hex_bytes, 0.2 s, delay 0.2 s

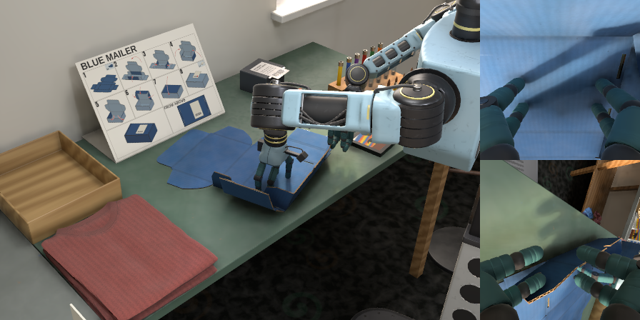R 273 955 1393, -29 71 -65, -28 -71 -65, 33, tips 19 -25 110, 19 25 109, -19 25 110, -19 -25 110. L 93 992 1294, 0 100 0, -50 0 -87, 87, tips 19 52 131, 19 -51 131, -19 -51 131, -19 52 131. Base. Camera 1807, 0 58 82, 100 0 0

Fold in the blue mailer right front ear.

76086086B7FE9D362EB3E800800800800800800800800800800800800800800800800800800391800800800800800800800800800800800800800800800
